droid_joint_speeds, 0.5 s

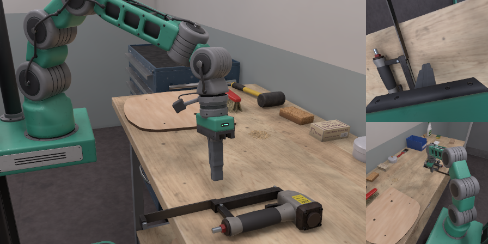R joints 44 19 23 75 15 53 -57, 429 -438 942, 0 -22 -97, 0 97 -22, 0. Torso joints 507. Camera 112 -1081 1370, 31 87 -38, 94 -33 1

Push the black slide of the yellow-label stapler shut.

[0.35, -0.12, 0.02, 0.12, -0.24, 0.06, -0.16, 1.00, 0.000]
